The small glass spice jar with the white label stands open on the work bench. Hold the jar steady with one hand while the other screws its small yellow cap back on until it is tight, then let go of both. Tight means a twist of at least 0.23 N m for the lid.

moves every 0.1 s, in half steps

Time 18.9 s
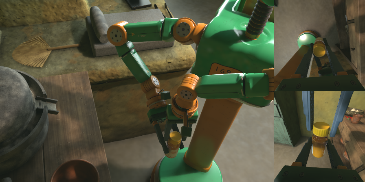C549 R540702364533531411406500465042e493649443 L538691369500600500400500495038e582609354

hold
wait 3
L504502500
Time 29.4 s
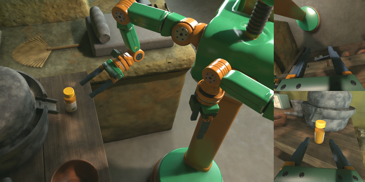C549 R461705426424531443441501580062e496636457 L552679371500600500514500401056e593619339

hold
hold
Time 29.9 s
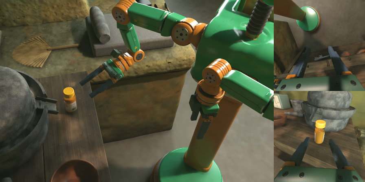C549 R461705426424531443441501580062e496636457 L552679371500600500514500401056e593619339

done
